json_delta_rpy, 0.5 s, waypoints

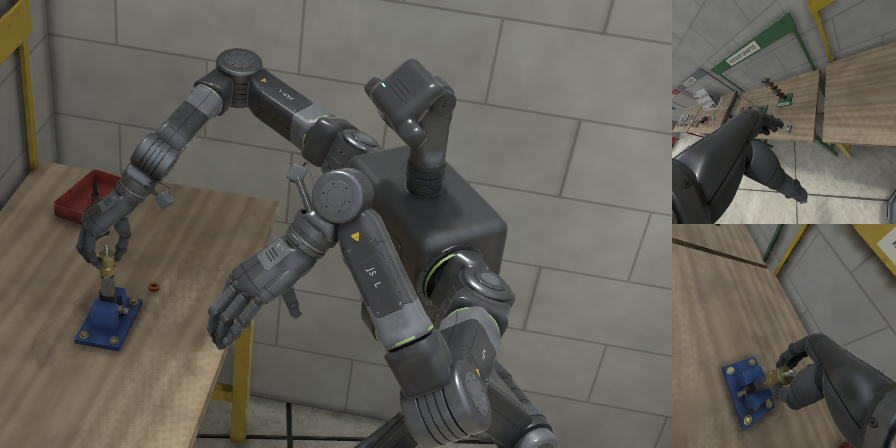R 480 -320 165, 0 0 -100, 100 5 0, 22, tips 14 28 124, 23 64 125, 6 65 125, -10 43 56, -22 42 50. L 418 244 459, 0 0 -100, -100 0 0, 96, tips 15 12 123, 21 -106 124, 4 -106 125, -13 -107 122, -28 -104 102. Base. Camera 852 1203 1381, -40 -71 -58, -90 43 10

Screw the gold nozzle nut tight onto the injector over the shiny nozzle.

{"right": {"position": {"x": 0.9, "y": 0.1, "z": -1.3}, "rotation": {"roll": 0.2, "pitch": 0.1, "yaw": -64.0}, "grip": 0.08, "thumb": {"thumb_x": 2.0, "thumb_y": 13.1, "thumb_z": -3.4}, "index": {"index_x": -0.9, "index_y": -6.2, "index_z": -1.8}, "middle": {"middle_x": 0.6, "middle_y": -6.8, "middle_z": -1.8}, "ring": {"ring_x": -0.1, "ring_y": 0.3, "ring_z": -0.1}, "little": {"little_x": 0.7, "little_y": -0.9, "little_z": 0.4}}, "left": {"position": {"x": 0.5, "y": 0.3, "z": -0.6}, "rotation": {"roll": -0.1, "pitch": 0.0, "yaw": 0.0}}}
